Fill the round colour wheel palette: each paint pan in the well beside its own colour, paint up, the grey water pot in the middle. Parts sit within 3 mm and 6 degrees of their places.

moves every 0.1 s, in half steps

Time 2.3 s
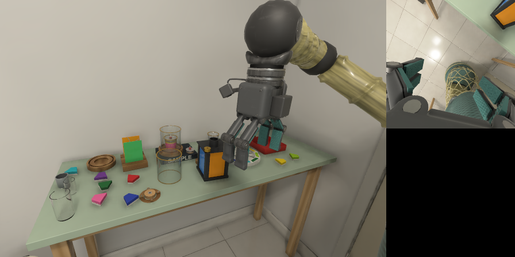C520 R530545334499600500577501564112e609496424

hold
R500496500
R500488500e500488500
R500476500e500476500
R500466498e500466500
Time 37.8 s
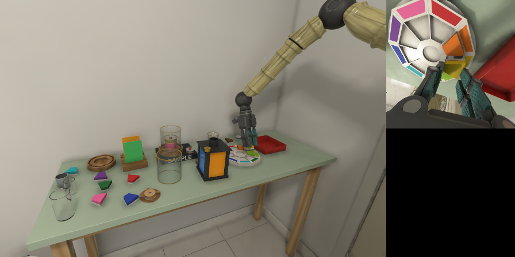C520 R577600470518594471585500553037e633454448

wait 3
R498502500
R498504498
R500508498
R500510500
R500510500
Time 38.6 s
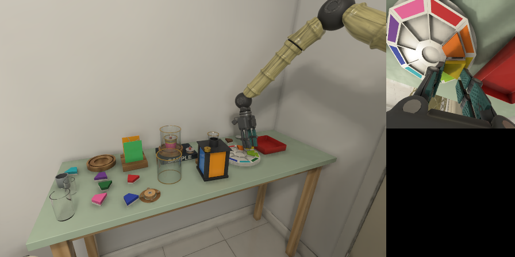C520 R577602470518594471584500554037e632455448

R500510500
R500510498
R500510498
R500510500
R500510500
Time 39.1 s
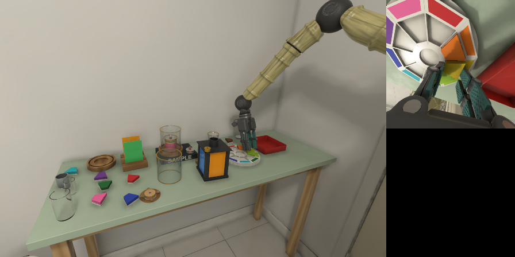C520 R577605470518594471584500554037e631457449

R500508498
hold
R500500500
hold
R500500500500500500510
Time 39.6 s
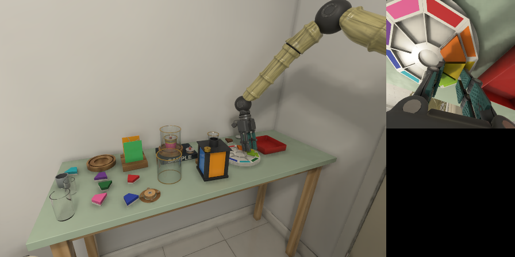C520 R577606470518594471584500554038e631458449

R500500500500500500509
hold
R500490498
R500478498
R500458500
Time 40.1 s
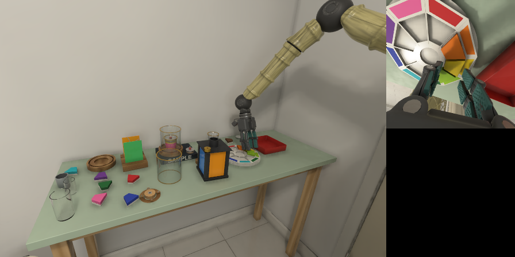C520 R577603470518594471584500554046e632456448

R500440500500500500510
R498422500
R498412500e530448481
R500406500e532446479
R502406500e531446475
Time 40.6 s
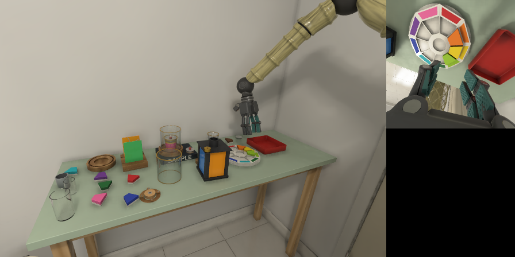C520 R577580470518594471584500554056e639443443

R500408500e529450475
R498412500e526456476
R500424500e522462477
R500436500e518470481
R498450500e515478486
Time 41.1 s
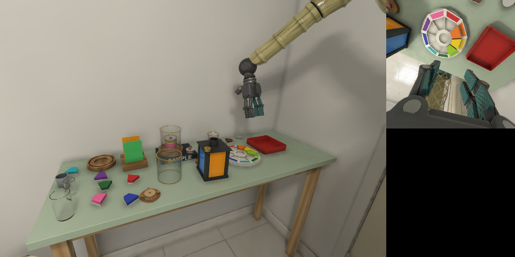C520 R577558470518594471584500554056e646431436

R498466500
R500480500
hold
hold
hold
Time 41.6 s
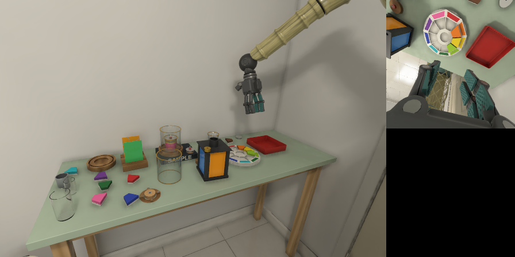C520 R577555470518594471584500554056e647429435

hold
B500500501
B500500506
B500500515
B500500525
R494500497 B500500535
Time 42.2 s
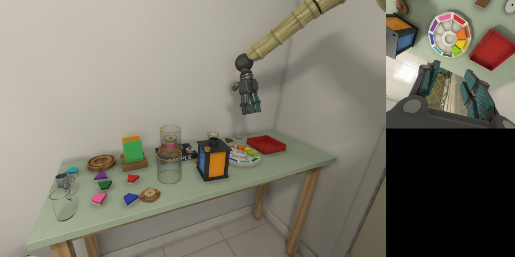C520 R572555467519594471583500556056e641429434

B500500544
B500500553
R498498498 B500500560
B500500566
B500500571
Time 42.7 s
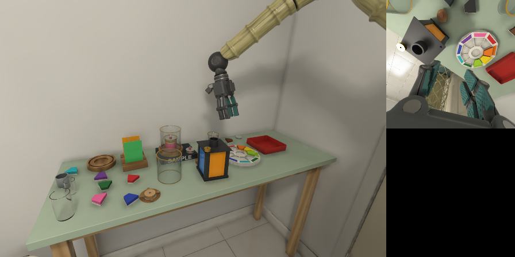C520 R536555444525594476568500573056e613429428

R498500498 B500500575
B500500577
B500500578
B500500578
B500500577
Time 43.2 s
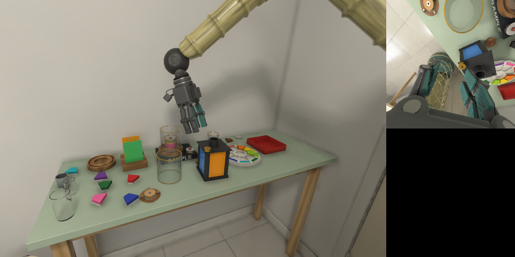C520 R502555406531594484546500589056e577429408

B500500575
B500500571
B500500565
B500500558
B500500551
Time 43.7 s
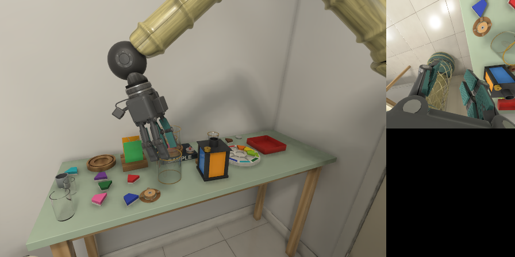C520 R478555356534594494519500598056e552429383

R502500502 B500500543
B500500534
R502498502 B500500524
B500500514
R503500505 B501500505
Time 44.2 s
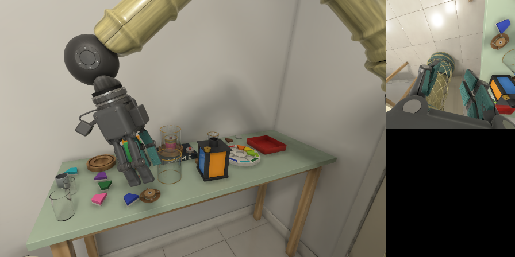C520 R473555335534594497508500600056e543429370

R502500502 B507500501
B517500499
B526500499
B535500500
B544500500
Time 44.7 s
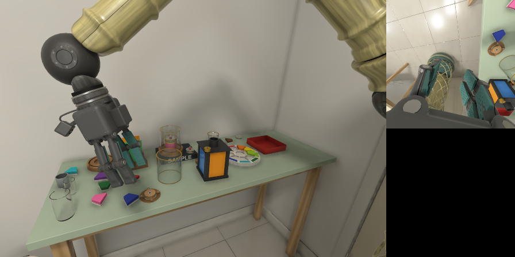C520 R462555334534594497507500600056e532429370

B551500499
R498502500 B556500500
B559500500
B560500500
B560500500
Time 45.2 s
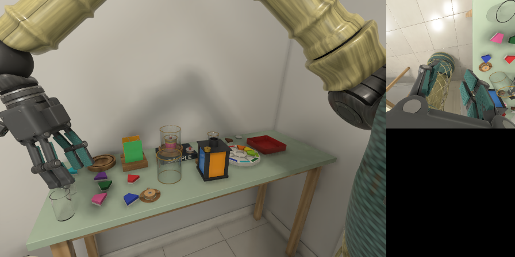C520 R431555333534594497507500600056e501429368

B558500500
B554500500
B549500500
B541500500
B532500500
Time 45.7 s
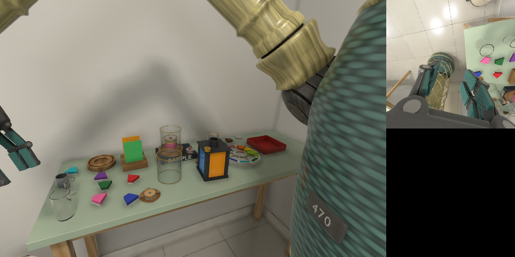C520 R403555331535594497507500600056e473429367

B523500500
B513500500
B504500498
B500500490
B500500478
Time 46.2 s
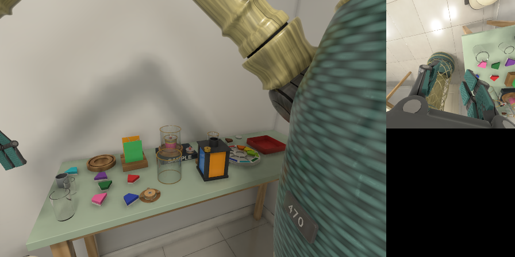C520 R397555333534594497508500600056e467429368

R501500504 B500500465
B499500454
B499500444
R504496501 B500500436
B500500431
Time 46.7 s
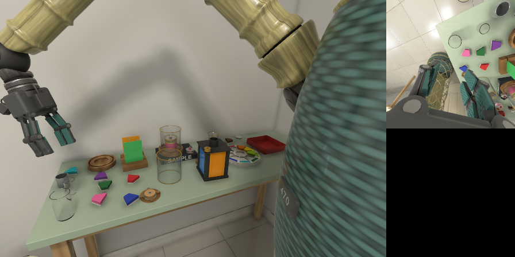C520 R408555368533594491527500596056e483428388

B500500427
R500500500 B500500425
R502498500 B500500426
B500500429
B500500433
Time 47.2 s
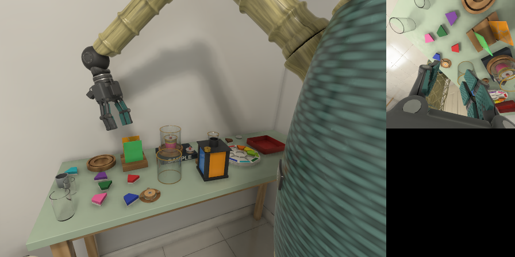C520 R432555410530594482550500586056e513428413

B500500440
B500500449
R498500498 B500500460
R496500497 B500500471
B500500483
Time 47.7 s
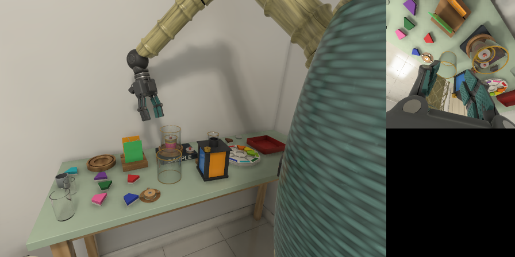C520 R458555438525594477567501574056e535429423

R495500495
hold
hold
hold
R502498500
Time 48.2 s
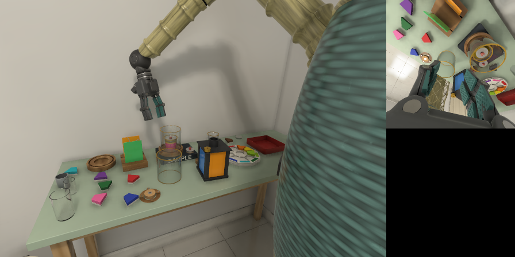C520 R459555439525594477568500574056e536429423

hold
hold
R493500484500498500500
R483500469500494500500
R470502448500486500500
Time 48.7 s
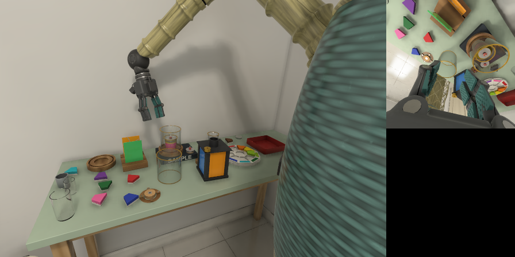C520 R457555436526594477566500575056e534428421

R461508432500478500500
R457522423500472500500
R457536423500468500500
R461552432500466500500
R468566442500464500500e446538482
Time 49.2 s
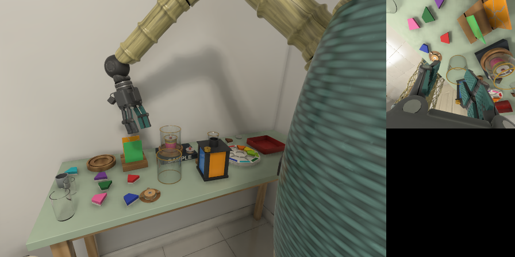C520 R446563416531594485543500590056e520433412

R476580453500464502500
R482588466500466502500
R488592476500470500500
R491592482500474502500
R493582491500482502500
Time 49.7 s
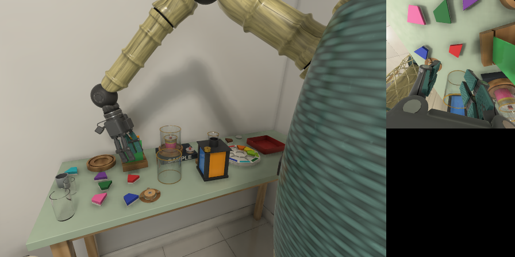C520 R441587407534594495514500599056e506447409

R499568496500490500500
R500550498e483534505
R500534500e491522507
R500516500e497508504
hold
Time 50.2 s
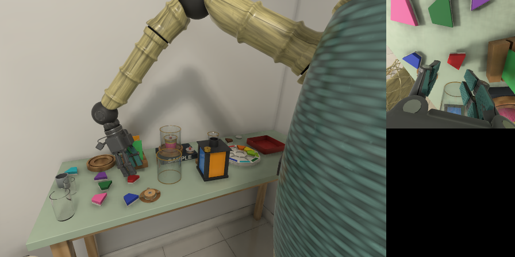C520 R441600407535594496509500600056e500456410

hold
hold
R502512502
R501526504
R501534504
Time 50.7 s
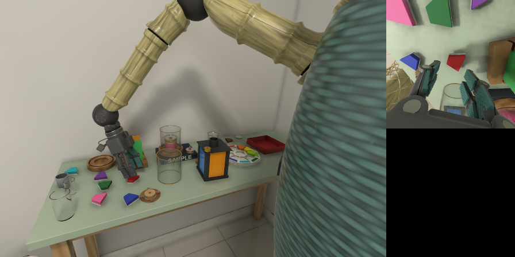C520 R441602407534594497509500600056e500458410

R502532502
R500524500
R500518498
hold
R500502500
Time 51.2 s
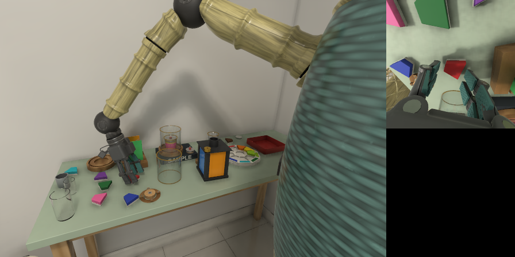C520 R441609407535594496510500600056e497462410

R500500500502500500475
hold
hold
hold
hold
R500498500500500500493
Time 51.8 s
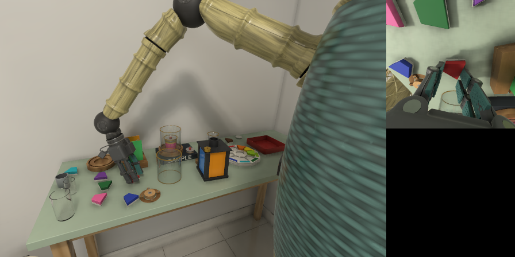C520 R441609408534594497510499600037e497462410

R500498500500500500504
hold
hold
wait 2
R500484500
R500464500
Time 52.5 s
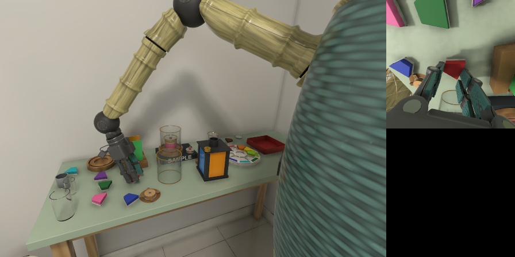C520 R441608408534594497510499600037e498461410

R502438500
R504416501e536446504
R513396508498496500500e550432507
R527388517498494500500e560422504
R548392527500494498500e571420510
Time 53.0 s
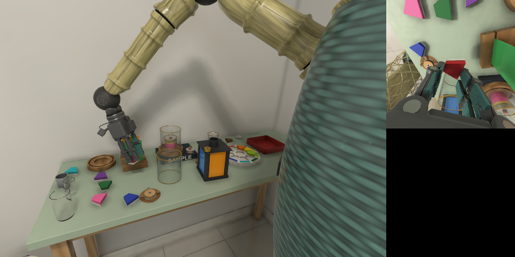C520 R443587409534594497507500600037e509444410

R564402538500492498500e578424516
R581422549498490498500e585432523
R594442557498490498500e589442528
R603462561500490498500e588452532
R607476561500488498500
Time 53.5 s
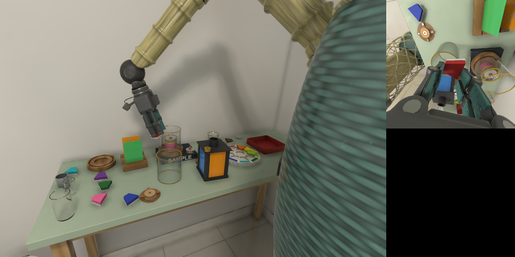C520 R467564423534594501498500600037e533426417

R609488564500488498500
R609496564500488498500
R611500564500488500500e582478531
R611500564500488500500e586482531
R611500564500488498500e584486529
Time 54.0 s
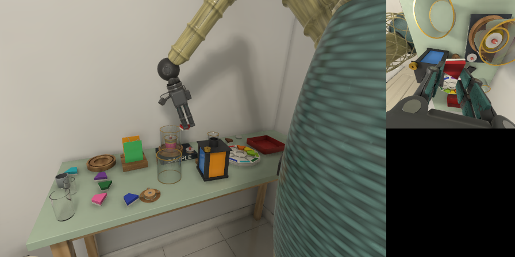C520 R494563439533594504488501599037e557418426

R609500564502488498500e585488525
R608500566502488498500
R608500566500488498500
R609504564500488498500e584494519
R609510564502488498500e582500518
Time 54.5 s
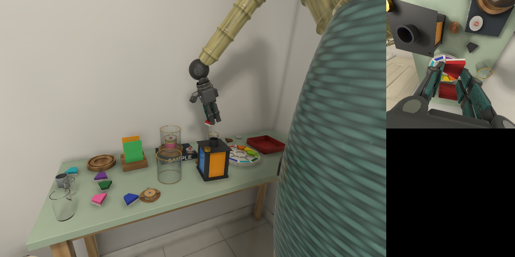C520 R527563459533594508475501597037e582416433

R607524563502488498500e572506519
R603538561500490498500e559514523
R594558555500490498500e537524531
R583576549502490498500e515532539
R563588537502492498500e488540543
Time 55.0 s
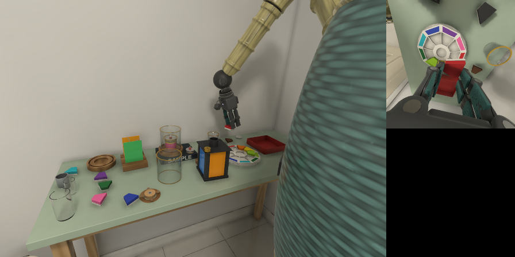C520 R554576474532594511466501594037e596422441

R544594526502494500500e468546543
R526586515502496500500e459546539
R511572506502496500500e460542534
R504552503
R502534500500500500500
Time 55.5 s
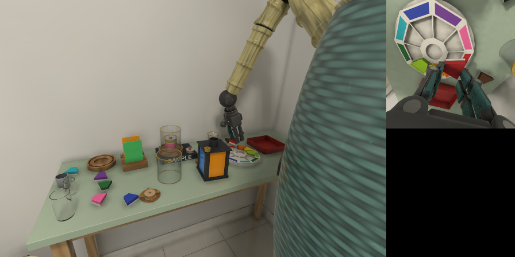C520 R561596478532594513462500593037e587434451

R500516498
R500506498
hold
hold
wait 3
R500504500
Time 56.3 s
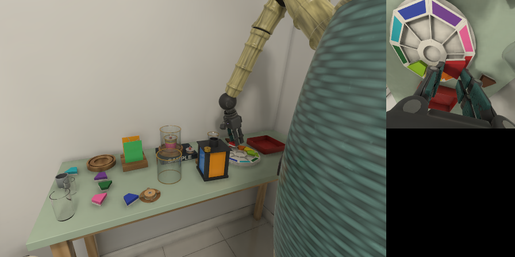C520 R561600479532594513462500593037e585435452

R500508500
R500510498
R500510498
R500510498
R500510500
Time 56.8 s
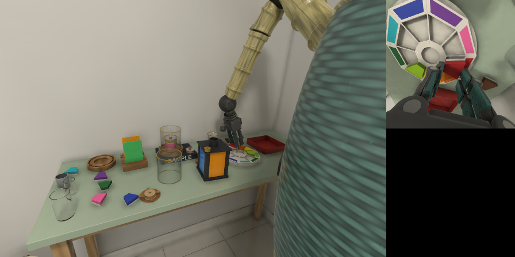C520 R561603479532594513462500593037e583437453

R500510500
R498510500
R498510498
R500508498
R500506500
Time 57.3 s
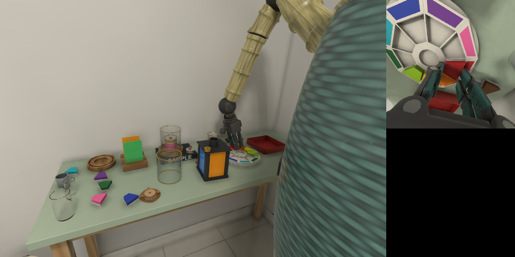C520 R561606478532594513462500593037e581439454

hold
hold
hold
hold
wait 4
R500498500500500500510
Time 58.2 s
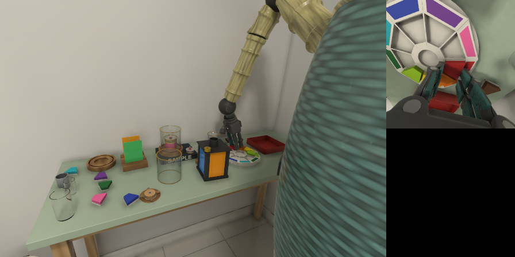C520 R561606479532594513463500593037e581439454

R500498500500500500509
R500500498
hold
R500490498
R500472500
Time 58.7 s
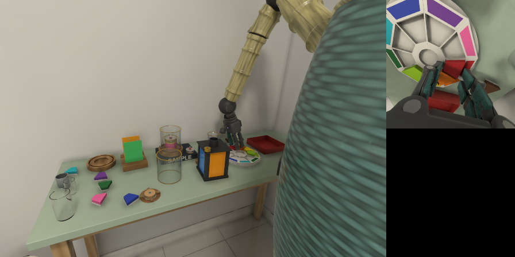C520 R561605479532594513463500593046e581439454

R498448500
R497426495e544452467
R488406490e554442457
R471392481500500502500e554438448
R448392471e538442448
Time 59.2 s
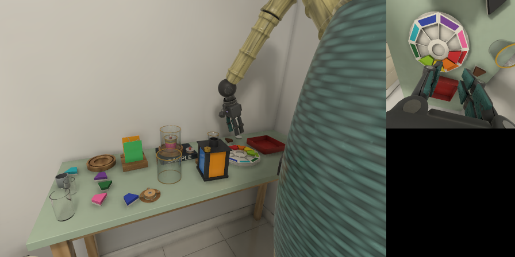C520 R556581476530594513462499593046e593425444

R426406459e510454453
R410428448498502502500
R397448441
R391466438498500502500e440488481
R388482434497500504500e433498488
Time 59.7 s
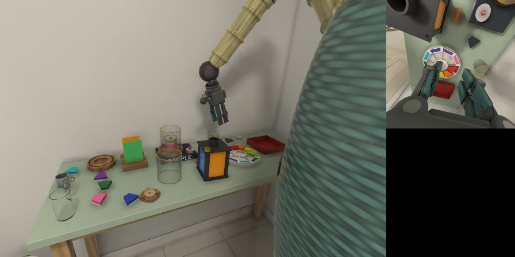C520 R533565463529595512463500593046e587416434

R386494433e425504489
R385500435497500504500
R384502433497500506500
R384502433497502506500e420512484
R386502433497502506500e419516486
